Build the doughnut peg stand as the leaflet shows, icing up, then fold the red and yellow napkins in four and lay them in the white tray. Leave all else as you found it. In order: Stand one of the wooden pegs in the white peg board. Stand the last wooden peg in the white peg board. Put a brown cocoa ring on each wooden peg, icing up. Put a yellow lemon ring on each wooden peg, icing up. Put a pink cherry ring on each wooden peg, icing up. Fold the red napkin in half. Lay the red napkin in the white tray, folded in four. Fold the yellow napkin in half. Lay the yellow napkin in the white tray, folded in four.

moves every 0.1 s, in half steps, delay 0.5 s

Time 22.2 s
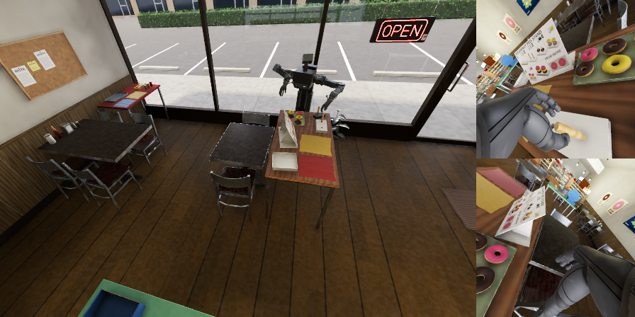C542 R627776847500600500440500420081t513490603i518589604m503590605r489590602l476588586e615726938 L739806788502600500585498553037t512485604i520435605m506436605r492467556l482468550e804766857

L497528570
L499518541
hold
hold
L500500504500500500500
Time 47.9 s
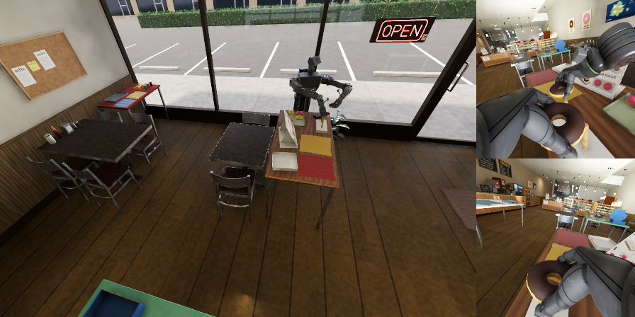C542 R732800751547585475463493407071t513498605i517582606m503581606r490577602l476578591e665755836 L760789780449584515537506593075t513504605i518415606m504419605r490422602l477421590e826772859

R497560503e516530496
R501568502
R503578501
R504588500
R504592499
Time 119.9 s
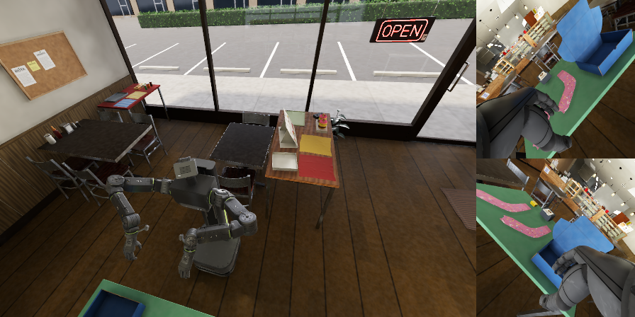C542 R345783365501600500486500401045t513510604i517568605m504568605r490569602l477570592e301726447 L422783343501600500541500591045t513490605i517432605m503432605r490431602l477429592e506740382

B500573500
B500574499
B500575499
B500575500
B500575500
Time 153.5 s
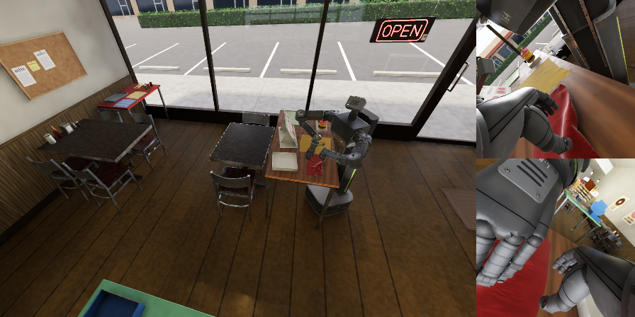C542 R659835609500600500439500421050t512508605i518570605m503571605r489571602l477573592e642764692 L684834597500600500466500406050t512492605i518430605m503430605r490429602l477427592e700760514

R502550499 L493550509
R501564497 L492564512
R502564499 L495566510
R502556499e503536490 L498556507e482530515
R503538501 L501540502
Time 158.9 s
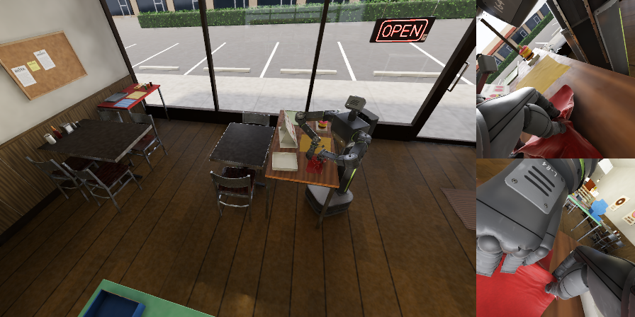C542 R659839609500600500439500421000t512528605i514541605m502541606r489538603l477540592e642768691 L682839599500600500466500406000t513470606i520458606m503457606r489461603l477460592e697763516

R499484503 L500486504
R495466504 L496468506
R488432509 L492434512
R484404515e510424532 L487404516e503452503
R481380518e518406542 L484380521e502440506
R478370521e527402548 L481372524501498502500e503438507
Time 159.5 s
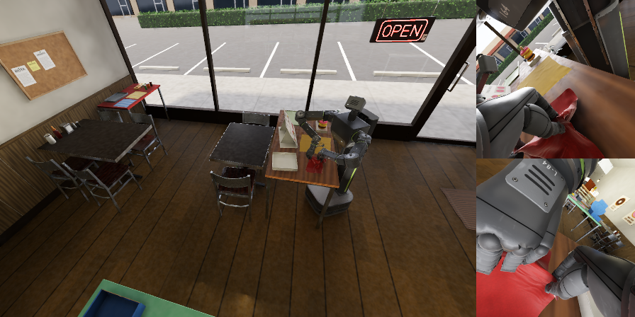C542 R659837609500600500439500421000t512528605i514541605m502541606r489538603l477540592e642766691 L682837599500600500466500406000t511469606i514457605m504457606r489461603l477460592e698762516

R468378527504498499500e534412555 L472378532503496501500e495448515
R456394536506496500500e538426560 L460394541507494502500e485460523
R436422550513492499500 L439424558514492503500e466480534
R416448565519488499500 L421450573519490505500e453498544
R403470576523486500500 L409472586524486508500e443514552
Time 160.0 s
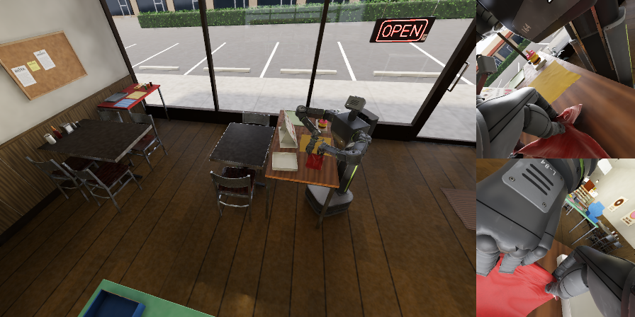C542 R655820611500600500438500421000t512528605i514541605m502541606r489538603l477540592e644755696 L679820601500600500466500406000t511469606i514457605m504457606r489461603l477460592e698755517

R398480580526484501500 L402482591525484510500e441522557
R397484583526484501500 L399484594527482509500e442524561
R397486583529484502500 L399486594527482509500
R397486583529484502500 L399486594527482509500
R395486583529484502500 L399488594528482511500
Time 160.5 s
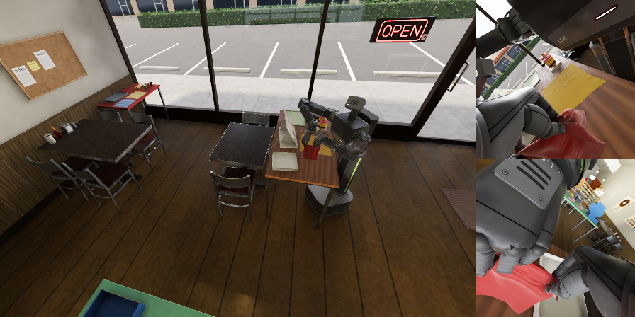C542 R643802621500600508442507419000t512528605i514541605m502541606r489538603l477540592e651741709 L668802612497600507470506405000t511469606i514457605m504457606r489460603l477460592e694747522

R397486583529484502500 L399488594528482511500e450542577
R397486583529482502500 L400488592528482511500e457542577
R400486579527484503500 L402488591525484510500e459542584
R408488574526484501500 L408488585523484510500
R426490558520488501500 L428492568521486509500
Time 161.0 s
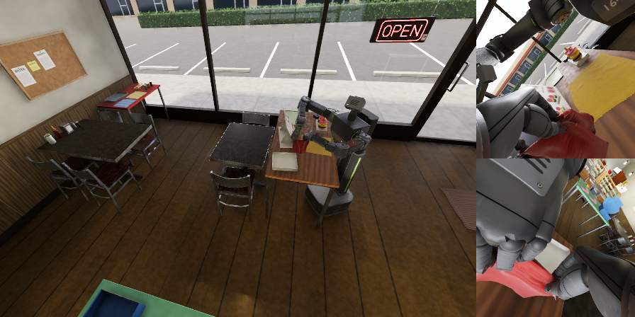C542 R621799638498596526452522415000t512528605i514541605m502541606r489538603l477540592e655741717 L647799632491597524481522404000t511469606i514457605m504457606r489460603l477460592e682752535

R449492541515490501500 L450494547516490507500
R472494522 L473498525
R490494508505498502500
L499500503
R502498499 L502500499501498502500
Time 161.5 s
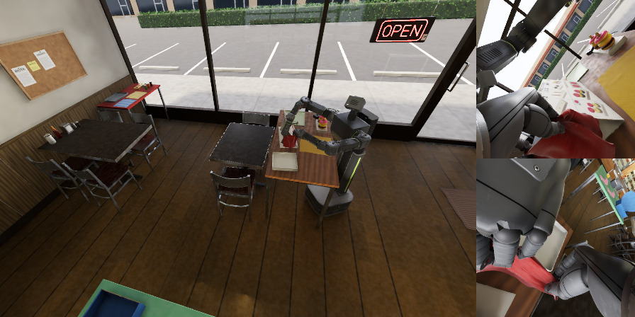C542 R600797655494590543461538416000t513528605i514541605m502541606r489538603l477540592e654742716 L626796652482590539489538408000t511469606i514457605m504457606r489460603l477460592e673760551

hold
hold
hold
hold
hold
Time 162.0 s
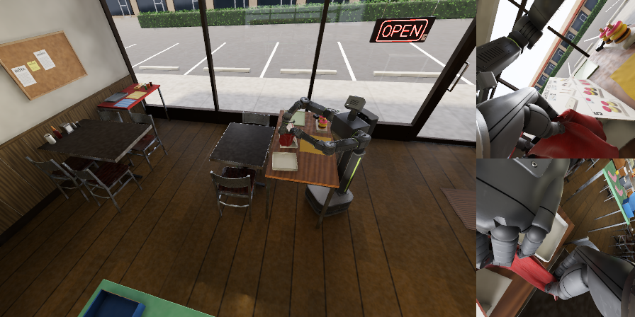C542 R594796660493588548464542417000t513528605i514541605m502541606r489538603l477540592e653742714 L621796656478588543491542410000t511469606i514457605m504457606r489460603l477460592e670764558

R505498496 L505498496
hold
hold
hold
hold
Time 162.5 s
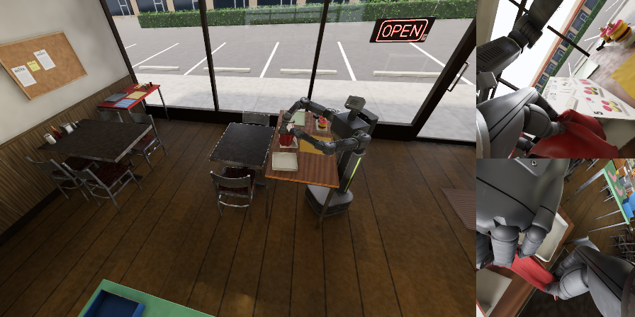C542 R594796660492588548463542417000t513528605i514541605m502541606r489538603l477540592e653742714 L620796656478588543492542410000t511469606i514457605m504457606r489460603l477460592e671764558

hold
hold
hold
hold
hold
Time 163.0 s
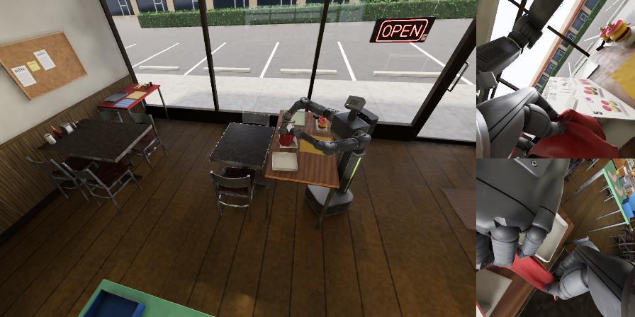C542 R594796659492588548463542417000t513528605i514541605m502541606r489538603l477540592e653742714 L621796656478588543492542410000t511469606i514457605m504457606r489460603l477460592e671764557

R501510497 L503510497
R503526497 L502526495
R502554493 L501554491
R501576491e487526488 L500576489e504552500
R499590487500498500500e482530481 L501592485e506562500
R498592479 L500594478e510564494
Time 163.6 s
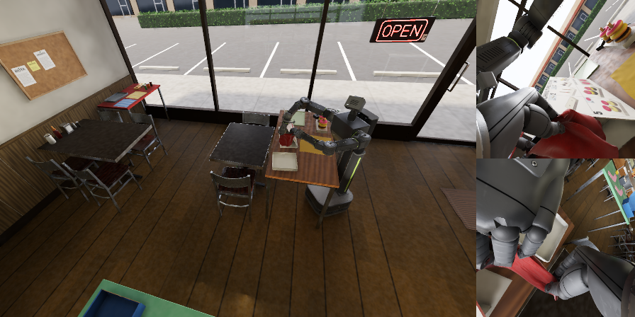C542 R594796659492588548463542417000t513528605i514541605m502541606r489538603l477540592e653742714 L621796656478588543492542410000t511469606i514457605m504457606r489460603l477460592e671764557

R496582461 L497582458e513560484
R493570438500500500500 L495568436e517556472
R491556416 L490554414e526548456
R490548401 L490548401e528540451
R490544395 L490546395e529538452
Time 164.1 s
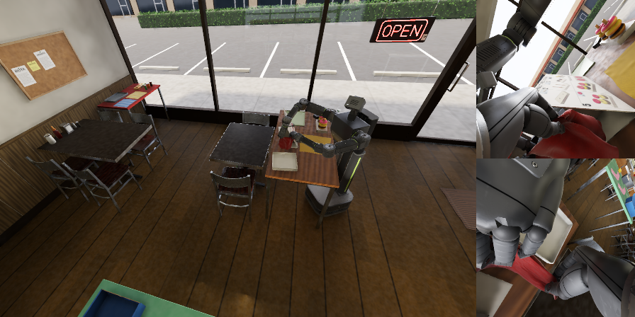C542 R594807658493588548464542417000t513528605i514541605m502541606r489538603l477540592e651746713 L620807655478588543492542410000t511469606i514457605m504457606r489460603l477460592e671771557

R488546395 L490548395e528536457
R488552397 L488552397e528540466
R490556401 L488556402e526536473
R489558406 L489558406e524536480
R492558411 L492558411e520532486
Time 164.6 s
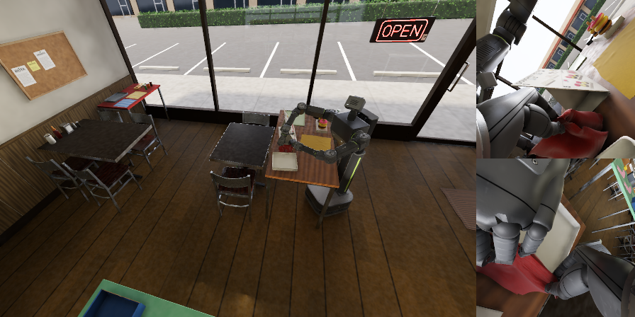C542 R592822646493587548464543417000t513528605i514541605m502541606r489538603l477540592e645752701 L618822642478587543492542410000t511469606i514458605m504457606r489460603l477460592e675782550

R493558419 L493560419e515530494
R494558427 L494558427
R493552438 L493552438
R495542448t502521492 L495542448500500500500t504478492
R496528463t501515495i502493498m501499498r500505500l499504501 L496528463t503485495i503506498m499502498r500497500l498494501
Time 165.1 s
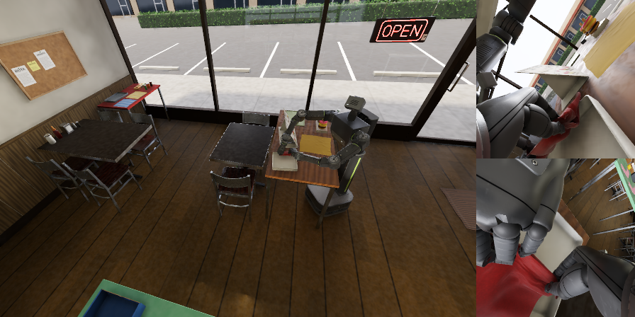C542 R589833625493587548464543417000t513528605i514541605m502541606r489538603l477540592e641760679 L615833621478587543492542410000t511469606i514458605m504457606r489460603l477460592e682790542

R500516477t500503498i503505500m500510500r499511500l499511501 L499516475t502498498i503496500m499493499r500489500l498490501
R502506489t500495499i503514501m500514500r500516500l500516500 Lt502507499i502487500m500487500r500486500l499484500
R503500497t500492500i502515501m501512500r500511500l500514500 Lt501510499i501486499m500486499r500490499
Rt500491500i501513500m501509499r501507499l501507499 L502496499t500511500i501487500m500491500r501493499l501493499
Rt500496500m501504499r501505500l501505499 Lt500505500i501495500r500495499l501495499
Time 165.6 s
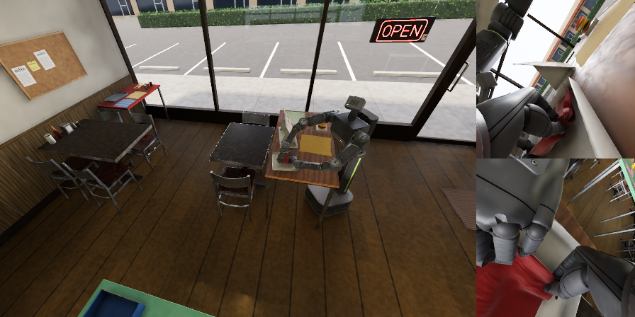C542 R587845609493587548464543417000t513528605i514541605m502541606r489538603l477540592e643771661 L613845606478587543491543410000t511469606i514458605m504457606r489460603l477460592e685795541

R503496501i500506500 Lt500504500
R503496501i500505500 L501496502i500501500m500501500r500498500
hold
R503496503i500504501
L503496501t500499500
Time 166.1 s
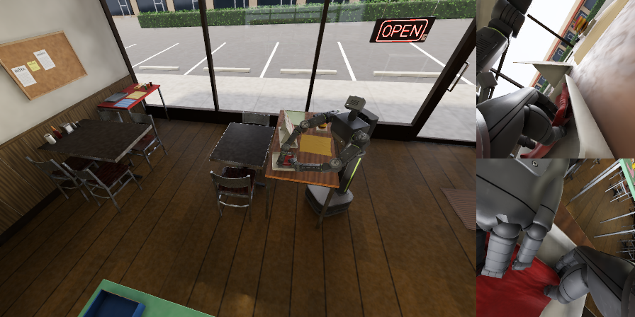C542 R587847606493587548464542417018t513523605i518553605m503555606r489553602l476556592e645774656 L613847602478587544491543410020t513476604i518444605m503443605r489446602l476445592e685796541

Ri500502501
hold
Ri500501500 L503498501
Ri500500501
hold
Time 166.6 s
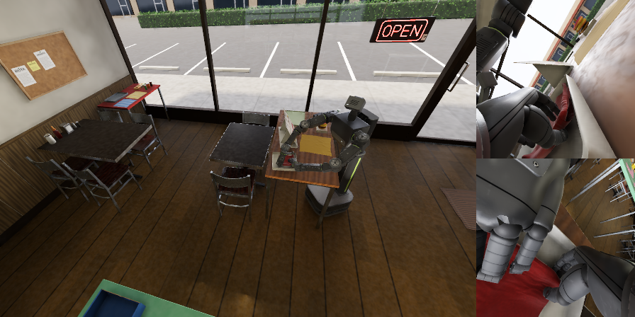C542 R587846606493588548464542417023t513522604i518558605m504557605r490557602l477559591e645774656 L613846602478587543491543410024t513479604i518443605m503444605r490443602l477441592e685796541

hold
Ri501500500
L501498504
Ri500500499
L501498504
hold
Ri500499500
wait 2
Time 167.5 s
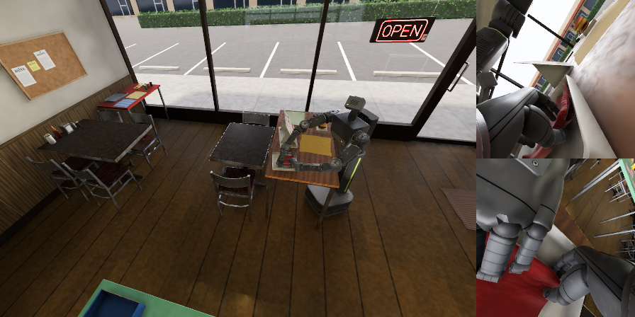C542 R586846606493588548464542417023t513522604i518557606m504557605r490557602l477559591e645774656 L613846602478587543491543410023t513478604i518443605m503444605r490443602l477441592e685796541

R503486501 L503486501
R505472502t500497500i500503500m500503500r500504500l500503500 L504474500t500503500i500497500m500496500r500497500l500497500
R511456506498502501500t500492500i500509500m500509500r500509500l500509500 L506454493496496500500t500509500i500491500m500491500r500491500l500491500
R521448511498504501500t500488500i500512500m500512500r500512500l500512500 L511440485493490498500t500512500i500488500m500488500r500489500l500488500
R538456522496508501500e484448558 L520438469486480497500r500491500e522444434
R556470530494510502500 L532444455481472495500r500495500
R571484539492514501500i500502500 L548452447478466493500
R582492546490516502500 L563454448477462492500
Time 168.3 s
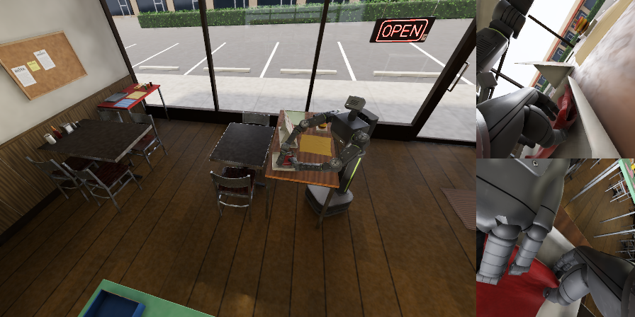C542 R587844606493587548464542417025t513521604i518558605m504558605r490559602l477560591e645773657 L613844603478587543492542410025t513479604i518442605m503442605r490441602l477440592e685795540

R592494550488518502500e498456584 L582456451478460493500
R600496554488520502500e504456582 L600456459480460493500
R608496557487522501500e507460581 L617462470484462493500e565376445
R612496562487522501500 L629470485492464490500e568392453
R614496563487522501500 L636482503500466489500e572446458
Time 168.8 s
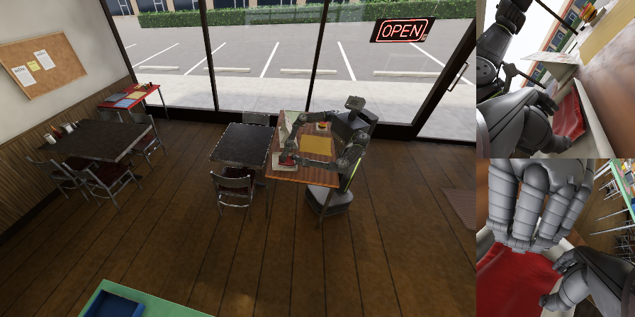C542 R596837611494589545458539418047t513510604i518569605m504569605r490569602l477571591e642762670 L618833594474593528509531405047t513490604i518431605m503431605r489431602l477429592e691784526

R616496562485524501500 L637496522506466489500e576516458
R615496561486524503500 L626514539514464491500
R613498559488524502500 L612530551518462491500
R603496557488522502500 L588542561521462492500
R592498550490518502500e516510552 L566548565521464492500
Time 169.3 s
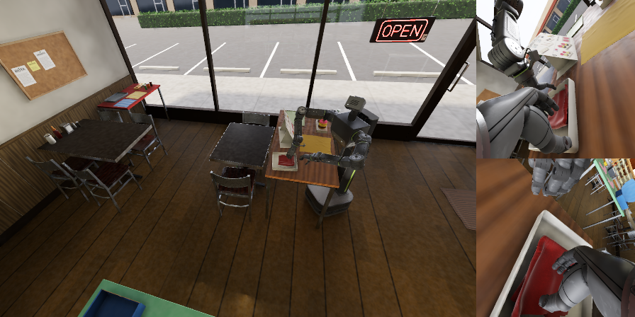C542 R617836622498593538446530422047t513509604i518569605m504569605r490569602l477571591e642753688 L639825586474596509536519409047t513491604i518431605m503431605r489431602l477429592e704761512

R571498539492514501500e512510538 L543544556519470493500
R549500528496510500500 L527534543513478495500
R529500515 L514520525507486497500
L507510512504494499500
L503502503
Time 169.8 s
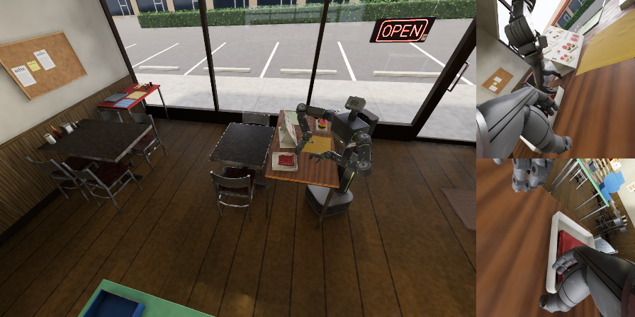C542 R639836634500596528433521429047t513509604i518569605m504569605r490569602l477571591e646754704 L663830595478597513560524423047t513491604i518431605m503431605r489431602l477429592e717773505

hold
hold
hold
hold
R500500504
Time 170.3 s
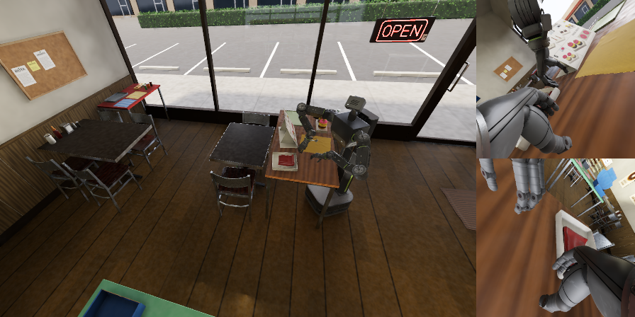C542 R648836638502597526429519432047t513509604i518569605m504569605r490569602l477571591e648755710 L668836602479596517570527434047t513491604i518431605m503431605r489431602l477429592e717787509

hold
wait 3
B497500497
B490500490
B478499480
B467499470
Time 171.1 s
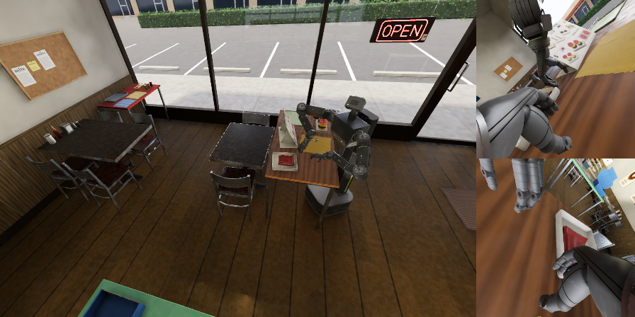C542 R647836639502597526429519432047t513509604i518569605m504569605r490569602l477571591e648755710 L668836602479596517570527433047t513491604i518431605m503431605r489431602l477429592e718787509

B456499460
B448499452
B441499446
B436499442
B433499439
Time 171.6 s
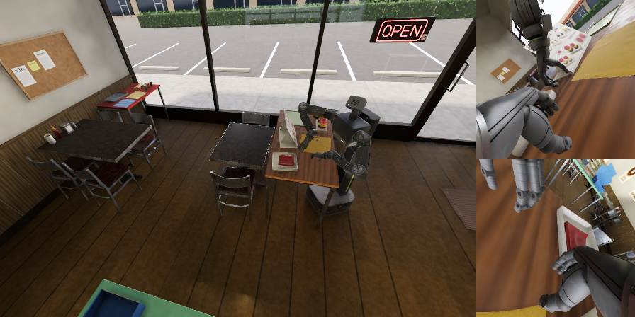C542 R653836644503597526426520435047t513509604i518569605m504569605r490569602l477571591e655755714 L672836607480596518567527431047t513491604i518431605m503431605r489431602l477429592e718787511

B433500438
B435500439
B438500443
B444499448
B451499455
